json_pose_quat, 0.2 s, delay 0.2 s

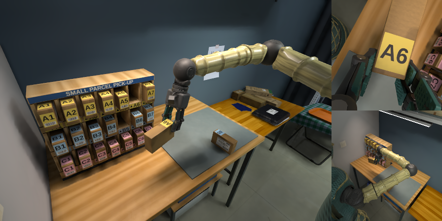R 705 -35 246, 1 25 -97, 100 -7 0, 42. Base. Camera 393 433 649, 51 -69 -51, -79 -61 4
{"arm": {"position": [0.705, -0.035, 0.246], "rotation": [0.088, -0.727, -0.674, -0.091], "gripper": 0.042}, "base": [0.000, 0.000, 0.000]}

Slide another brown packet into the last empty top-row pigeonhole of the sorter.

{"arm": {"position": [0.711, -0.008, 0.287], "rotation": [0.063, -0.865, -0.486, -0.109], "gripper": 0.038}}
